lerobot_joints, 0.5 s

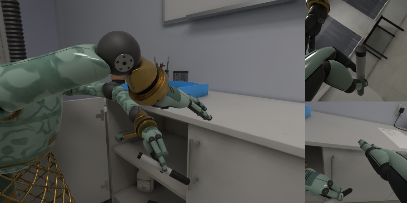R joints 112 61 85 74 123 65 -170, 477 -229 377, -8 54 -84, 98 20 3, 24, tips 47 87 63, 23 120 81, 4 127 88. L joints 86 -2 77 63 9 -1 -107, 470 -201 259, 34 -55 -76, -17 76 -62, 6, tips 13 -25 104, 14 -49 106, 6 -38 53. Torso joints 369. Camera 431 -611 508, 4 98 -22, 100 -4 -1
{"right_j1.pos": 112.1, "right_j2.pos": 61.1, "right_j3.pos": 85.0, "right_j4.pos": 74.2, "right_j5.pos": 123.4, "right_j6.pos": 64.6, "right_j7.pos": -169.5, "right_grip.pos": 30, "right_thumb_x.pos": 46.8, "right_thumb_y.pos": 87.1, "right_thumb_z.pos": 62.9, "right_index_x.pos": 22.8, "right_index_y.pos": 120.2, "right_index_z.pos": 81.1, "right_middle_x.pos": 3.7, "right_middle_y.pos": 126.8, "right_middle_z.pos": 88.5, "left_j1.pos": 86.0, "left_j2.pos": -2.4, "left_j3.pos": 76.7, "left_j4.pos": 63.4, "left_j5.pos": 9.1, "left_j6.pos": -1.3, "left_j7.pos": -107.2, "left_grip.pos": 8, "left_thumb_x.pos": 12.9, "left_thumb_y.pos": -24.6, "left_thumb_z.pos": 104.5, "left_index_x.pos": 13.5, "left_index_y.pos": -49.0, "left_index_z.pos": 105.7, "left_middle_x.pos": 5.7, "left_middle_y.pos": -37.7, "left_middle_z.pos": 53.0, "t1.pos": 368.6}

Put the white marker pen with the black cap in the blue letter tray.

{"right_j1.pos": 112.1, "right_j2.pos": 61.1, "right_j3.pos": 85.0, "right_j4.pos": 74.1, "right_j5.pos": 123.5, "right_j6.pos": 64.7, "right_j7.pos": -169.6, "right_grip.pos": 30, "right_thumb_x.pos": 46.8, "right_thumb_y.pos": 87.2, "right_thumb_z.pos": 62.9, "right_index_x.pos": 22.9, "right_index_y.pos": 120.3, "right_index_z.pos": 81.0, "right_middle_x.pos": 3.7, "right_middle_y.pos": 129.6, "right_middle_z.pos": 84.6, "left_j1.pos": 118.8, "left_j2.pos": 6.6, "left_j3.pos": 57.7, "left_j4.pos": 77.7, "left_j5.pos": 16.0, "left_j6.pos": -5.8, "left_j7.pos": -93.5, "left_grip.pos": 0, "left_thumb_x.pos": 13.6, "left_thumb_y.pos": -34.1, "left_thumb_z.pos": 102.4, "left_index_x.pos": 14.8, "left_index_y.pos": -39.6, "left_index_z.pos": 102.5, "left_middle_x.pos": 5.7, "left_middle_y.pos": -37.7, "left_middle_z.pos": 54.0, "t1.pos": 368.6}
